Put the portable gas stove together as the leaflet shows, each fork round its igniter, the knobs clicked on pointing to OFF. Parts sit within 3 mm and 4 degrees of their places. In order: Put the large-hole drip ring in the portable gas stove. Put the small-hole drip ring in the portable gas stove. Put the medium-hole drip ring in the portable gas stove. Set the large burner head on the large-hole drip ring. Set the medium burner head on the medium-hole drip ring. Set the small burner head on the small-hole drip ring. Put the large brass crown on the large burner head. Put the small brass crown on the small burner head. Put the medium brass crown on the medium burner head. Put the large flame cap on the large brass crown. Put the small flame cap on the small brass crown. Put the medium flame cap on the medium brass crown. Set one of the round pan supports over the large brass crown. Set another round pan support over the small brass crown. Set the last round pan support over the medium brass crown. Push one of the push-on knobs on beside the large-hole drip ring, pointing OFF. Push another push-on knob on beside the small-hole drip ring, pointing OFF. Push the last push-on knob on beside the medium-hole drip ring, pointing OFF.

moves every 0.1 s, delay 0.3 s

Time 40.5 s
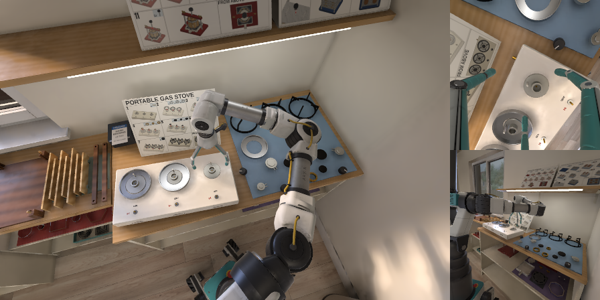C560 R485708363500600501511501401149t500420699i570541699m430540700e572655353 E461560

R559510523
R557514526500501499500
R554518530
R550522532500502499500
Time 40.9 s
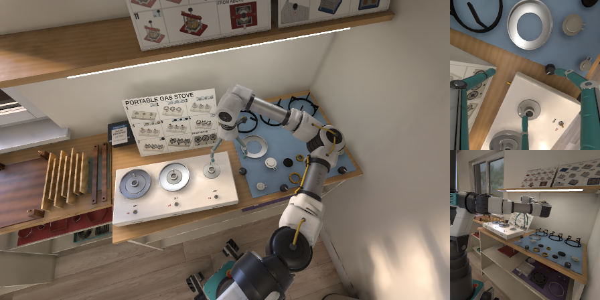C560 R506709372500600500510500401149t500420699i570541699m430540700e589654345 E461560

R546527533
R540529530
R533527526501501500500
R523520518
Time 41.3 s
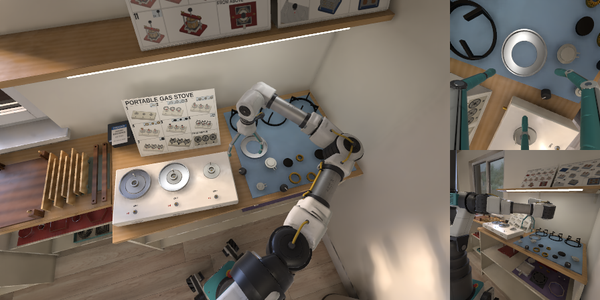C560 R524716382500600500509500400149t500420699i570541699m430540700e600655337 E461560

R513511509
hold
R501500500
hold
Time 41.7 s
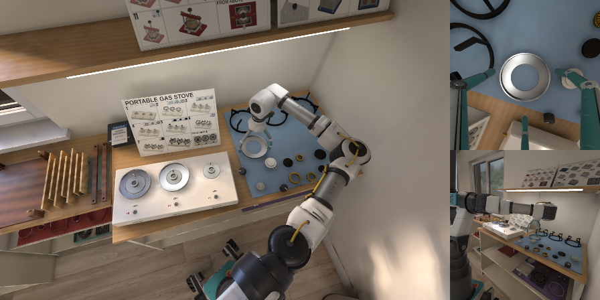C560 R536725391500600500508500400149t500420699i570541699m430540700e604655334 E461560

hold
R499509498
R500519498
R500525498
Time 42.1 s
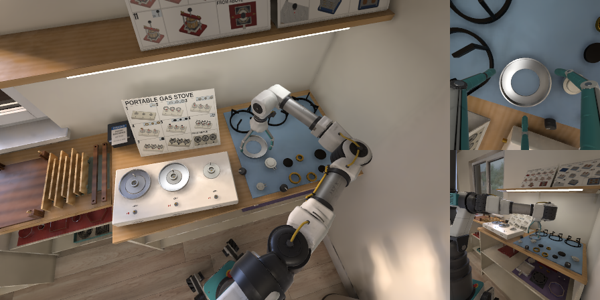C560 R538727393500600500508500400149t500420699i570541699m430540700e605656333 E461560

R500522499
R500514499
hold
hold
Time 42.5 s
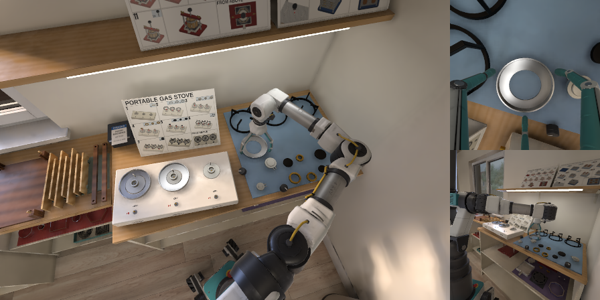C560 R538733393500600500508500400149t500420699i570541699m430540700e605656333 E461560

Rt500503500i498498500m502499500
Rt500509500i493495500m507496500
Rt500501500i498498500m501499500
Rt500507501i490494501m509495501
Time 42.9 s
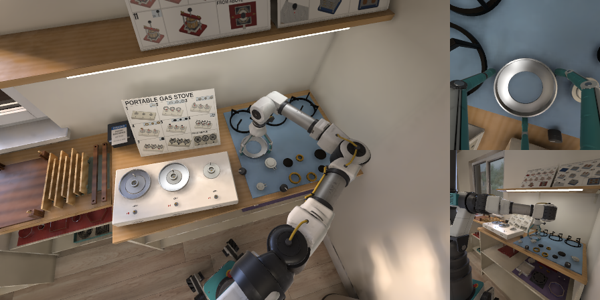C560 R538736393500600500508500400148t500420699i570541699m430540700e605657333 E461560

Rt500515501i481489502m519489502
Rt500525501i469483501m531483501
Ri470483501m530483501
Rt500521501i470482501
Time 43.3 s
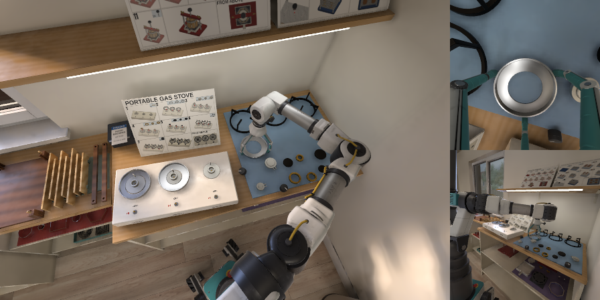C560 R538736393500600500508500400136t500426700i565537700m434537700e605657333 E461560

Rm530482501
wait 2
R499487498
R498475497
R491460492
R481453485
R468456476
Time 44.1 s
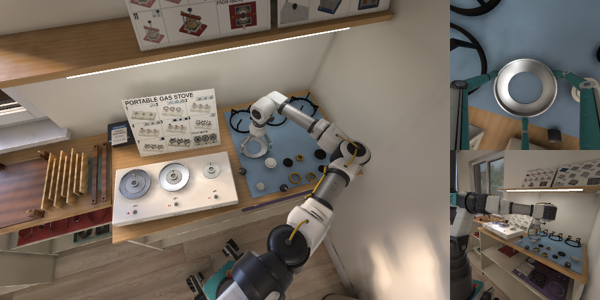C560 R538735393500600500508500400134t500428700i564537700m435537700e605657333 E461560

R458463469
R452470464m531484501e481497516
R450474461
R449477460
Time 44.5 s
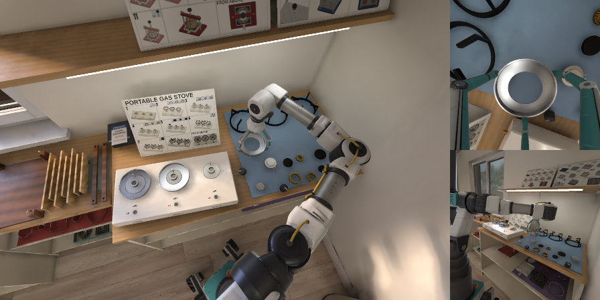C560 R534723390500600501508501400134t500428700i564537700m435537700e603655334 E461560

R449480459
R448485460
R447489460
R447494459
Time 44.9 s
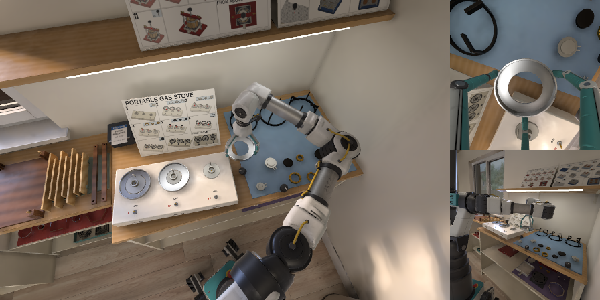C560 R516712377500600501508501400134t500428700i564537700m436538700e596654340 E461560

R448498460e458500519
R455501465
R464503472
R478503481
